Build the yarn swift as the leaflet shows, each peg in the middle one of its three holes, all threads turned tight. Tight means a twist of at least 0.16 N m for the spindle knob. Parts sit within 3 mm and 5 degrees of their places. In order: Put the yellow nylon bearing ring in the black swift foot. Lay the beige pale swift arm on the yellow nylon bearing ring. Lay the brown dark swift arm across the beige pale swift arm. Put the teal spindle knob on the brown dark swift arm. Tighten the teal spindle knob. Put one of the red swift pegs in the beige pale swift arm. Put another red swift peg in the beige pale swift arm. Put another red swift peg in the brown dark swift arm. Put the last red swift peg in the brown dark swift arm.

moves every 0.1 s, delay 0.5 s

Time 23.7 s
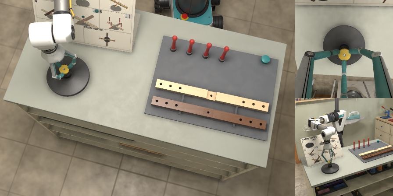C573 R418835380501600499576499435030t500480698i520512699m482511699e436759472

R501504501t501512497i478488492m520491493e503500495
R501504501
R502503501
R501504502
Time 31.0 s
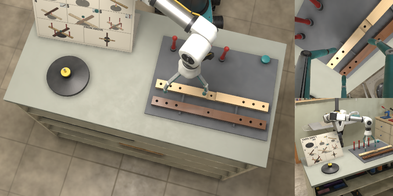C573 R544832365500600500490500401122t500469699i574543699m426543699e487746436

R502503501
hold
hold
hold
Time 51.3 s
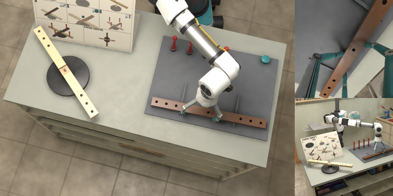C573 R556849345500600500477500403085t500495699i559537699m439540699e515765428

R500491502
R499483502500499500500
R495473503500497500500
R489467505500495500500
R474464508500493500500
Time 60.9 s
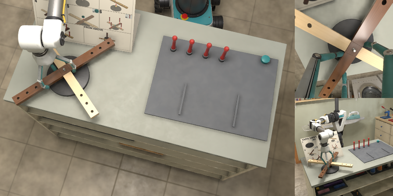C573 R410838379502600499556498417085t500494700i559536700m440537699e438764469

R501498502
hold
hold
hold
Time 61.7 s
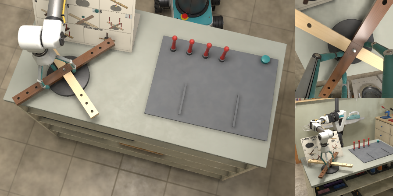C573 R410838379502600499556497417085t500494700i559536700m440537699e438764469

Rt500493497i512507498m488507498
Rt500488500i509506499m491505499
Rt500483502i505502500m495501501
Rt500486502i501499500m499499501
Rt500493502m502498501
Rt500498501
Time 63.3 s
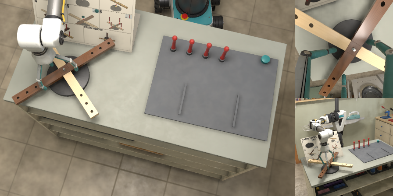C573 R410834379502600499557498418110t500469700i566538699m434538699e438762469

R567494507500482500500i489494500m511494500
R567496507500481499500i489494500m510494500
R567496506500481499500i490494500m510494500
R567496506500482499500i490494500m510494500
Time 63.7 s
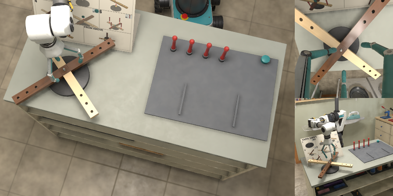C573 R426822380502600499573497432088t500469700i552530699m448530699e435759474

R567496506500482499500t500501500i499499500m501500500e509494487
R567496507500482499500t500510498i490494498m510494498e511492485
R567495507500481499500t500499500i498499500m502499500e512492485
R566496507500481500500t500497501i496498501m503498501e514494482
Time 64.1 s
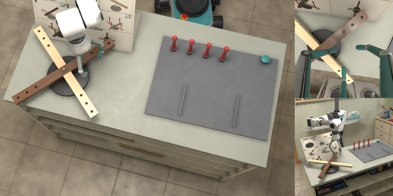C573 R450820382502600499587498450067t500469700i537522699m462522699e435757474

R566496506500482500500i500500501m500500501e517492480
R567496506500482500500t500499500
R567496506500482499500m501499500
R567496507500481499500
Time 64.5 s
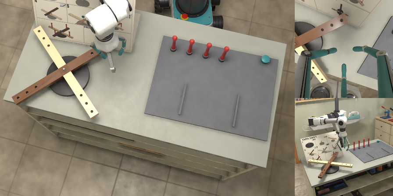C573 R474819385502600499596498471048t500475698i528516698m472517698e439754470

R566496507500481499500e527493474
R566496506500482500500e529492475
R567496506500482500500e533491474
R567496507500482500500e534493475
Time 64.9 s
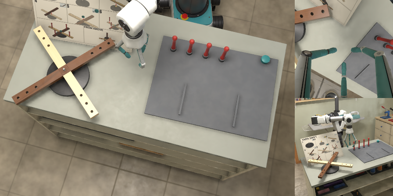C573 R498818387502600500600498494051t500469700i527516699m472516699e446751462

R566495506499481499500e535494476
R566495506499482499500e539496475
R566496506500482500500e542497476
R567497506500482500500e545497477
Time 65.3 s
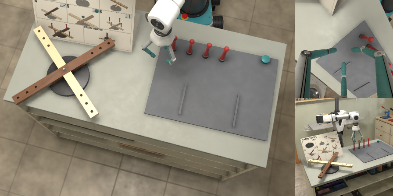C573 R522817389502600500598498518050t500469699i527516699m473516699e457748452

R567497507500481500500e547497479
R566496507499481500500e548499481
R566496507499482500500e550500483
R566497506499482500500e552502485
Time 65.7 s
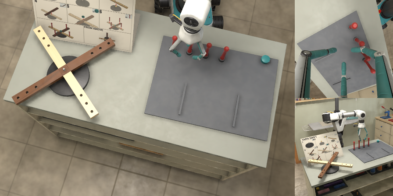C573 R546816391502600500592498540050t500469699i527516699m473516699e472745443

R566495506500482499500e554500488
R566496507500481499500
R566496506499482500500
R567499507499482500500
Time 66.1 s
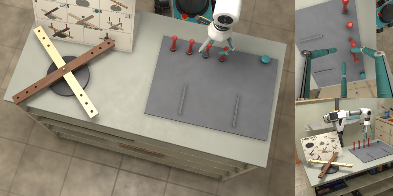C573 R570815393501600501580499560050t500469699i527516699m473516699e491744436

R566504507499482500500e562507499
R563512507499481500500
R554526506499481500500
R542541505499482500500
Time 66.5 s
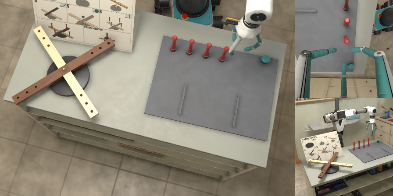C573 R593814395501600501564498577050t500469699i527516699m473516699e512744432

R525552503499483500500e523532497
R512556501499483499500e509532495
R504548501499486499500e501525496
R501537502499491499500
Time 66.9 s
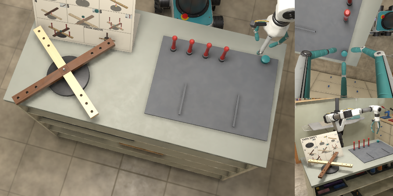C573 R617816397500600501544499590050t500469699i527516699m473516699e534748432

R500519502499495500500
R500508502
hold
hold
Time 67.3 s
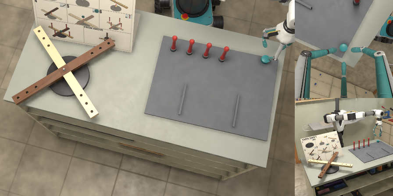C573 R626835398500600501523499597050t500469699i527516699m473516699e540759431

hold
hold
hold
R499500500
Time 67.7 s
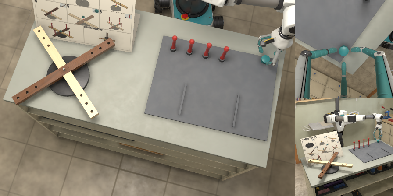C573 R626842398500600500517500599050t500469699i527516699m473516699e540762431

hold
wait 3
R501507501
R501514502
R501519502
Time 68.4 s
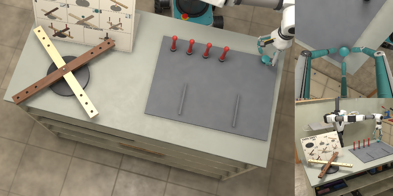C573 R625843398500600500517500599050t500469699i527516699m473516699e539762431

R501518501
R500512501
hold
hold
hold
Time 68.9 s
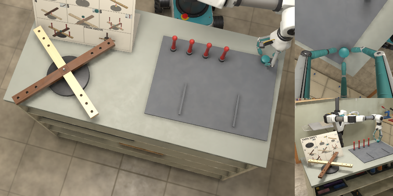C573 R625847398500600500517500599050t500469699i527516699m473516699e540764431

R501499501t500503500i498499500m502499500
Rt500505500i496498500m504498500
Rt500505500i496498500m504498500
Rt500505500i496498500m504498500
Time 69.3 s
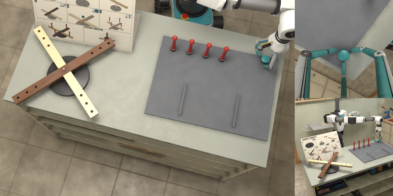C573 R625850398500600500517500599050t500469699i527516699m473516699e540766430

Rt500505500i496498500m504498500
Rt500505500i496498500m504497500
Rt500505500i496497500m504497500
Rt500501500i500499500m501500500
Rt500505498i493496498m507496498
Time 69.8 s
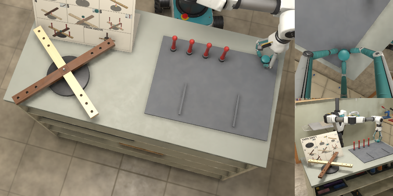C573 R625850398500600500517500599039t500475699i523513699m477513699e540766430

Rt500511496i486492495m514492495
R501498501t500514495i482489493m518489493
R501492501t500513496
R501485501i483490494
R500477501
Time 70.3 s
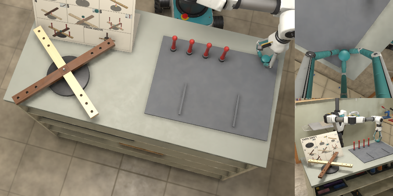C573 R625850398500600500517500599034t500478700i521512700m480512700e540766430

R500470501e500484502
R500460501e501479503
R501451501e502474505
R501447501
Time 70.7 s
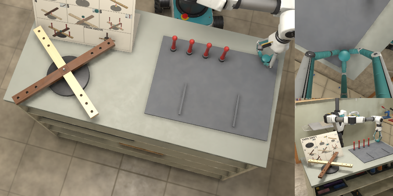C573 R625849398500600500517500599030t500480699i519511699m481511699e540765431

R501448501
R500457502
R501468502
R501482501
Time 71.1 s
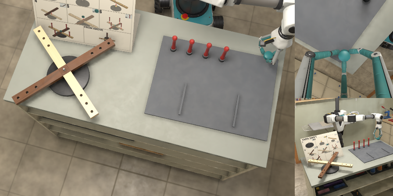C573 R625837398500600500517500599030t500480699i519511699m481511699e539758431

R501492501
hold
hold
hold
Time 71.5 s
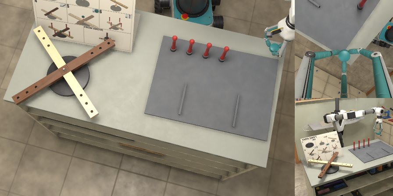C573 R625820398500600500517500599030t500480699i519511699m481511699e540750433

Ri483492494m516489494 B498494500
B495485500
B492474500
B489463500
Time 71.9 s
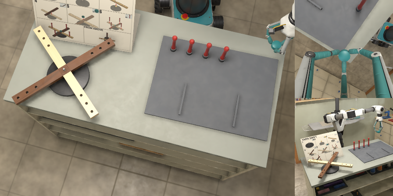C573 R625817398500600500517500599030t500480699i519511699m481511699e540750433

Ri485491495m517490494 B486454500
B483447500
B481443500
B480440500
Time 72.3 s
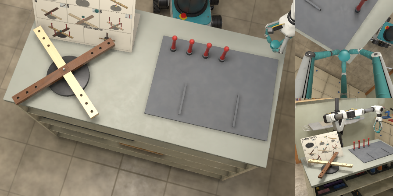C573 R621818399499600500517500599030t500480699i518512698m481511699e534750435

B480438500
B480438500
B481440500
B482444500
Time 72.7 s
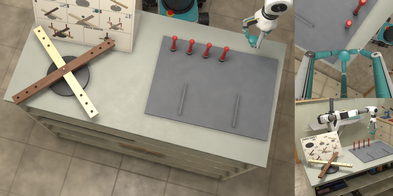C573 R597817405500600500517500599030t500480699i518512698m481511699e510750441

B484450500
B487458500
B490467500
B492477500
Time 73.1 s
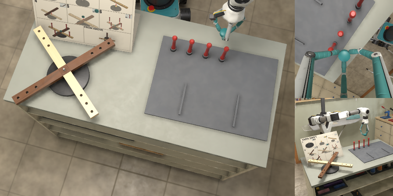C573 R570817413500600500517500599030t500480699i518512698m481511699e485750448

B496488500
hold
hold
hold
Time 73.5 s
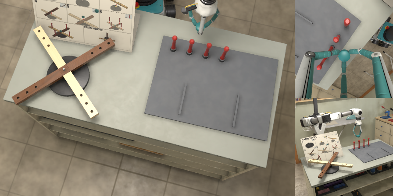C573 R550817418500600500517500599030t500480699i518512698m481511699e466750454

hold
hold
hold
hold
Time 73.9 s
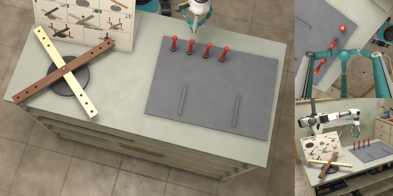C573 R548817419500600500517500599030t500480699i518512698m481511699e465750455

hold
hold
R490499498500499500500
R477498494500498500500
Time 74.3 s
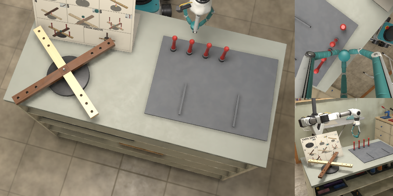C573 R548817419500600500517500599030t500480699i518512698m481511699e463750454

R459498489500497500500
R448497486500496500500e452501493
R440497484500496500500e448498495
R437496483500496500500
R437496483500495500500t500512497i485490495m518490494
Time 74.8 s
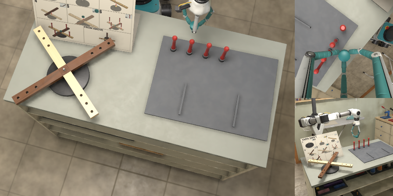C573 R546817418500600500516500599030t500480699i518512698m481511699e459750454

R437497483500495501500
R437497482500495501500e453504504
R438497483500495501500e454502507
R438496483500495501500e457503508
